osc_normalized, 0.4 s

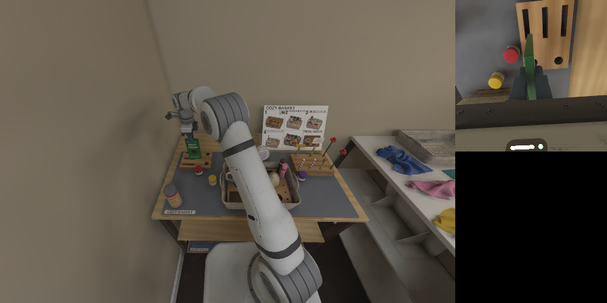R 630 319 222, 0 0 -100, 100 -4 0, 11. Base. Camera 6 148 748, 71 -2 -70, -3 -100 0

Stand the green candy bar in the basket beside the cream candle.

[-0.015, -0.551, 0.218, 0.000, 0.000, 0.000, 0.99, 0.000, 0.000, 0.000]
